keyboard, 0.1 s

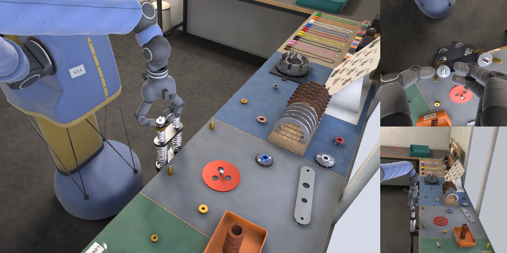R -79 635 710, 0 100 1, 83 0 56, 38, tips 0 -31 158, 15 30 160, -15 30 160. Base. Camera 782, 2 68 73, 100 -3 0

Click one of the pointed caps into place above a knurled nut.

> d1 r15 q1
